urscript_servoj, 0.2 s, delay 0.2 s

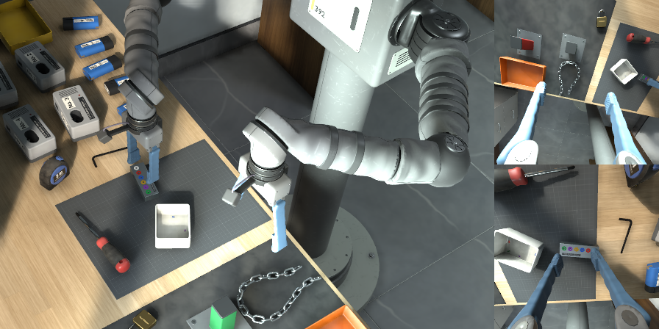R joints 75 19 -84 76 110 -107 88, 594 -75 76, -1 0 -100, 3 -100 0, 60. L joints 94 47 -81 85 138 -129 85, 584 307 283, 0 0 -100, 0 -100 0, 124. Camera 1257 934 1526, -46 -46 -76, -78 62 9
servoj([1.3089, 0.3355, -1.4585, 1.3201, 1.9244, -1.8644, 1.5390]) # right
rq_move(132) # right
servoj([1.6426, 0.8173, -1.4061, 1.4919, 2.4056, -2.2429, 1.4861]) # left
rq_move(0) # left

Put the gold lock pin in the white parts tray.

servoj([1.2862, 0.3316, -1.4569, 1.3087, 1.8908, -1.8386, 1.5143]) # right
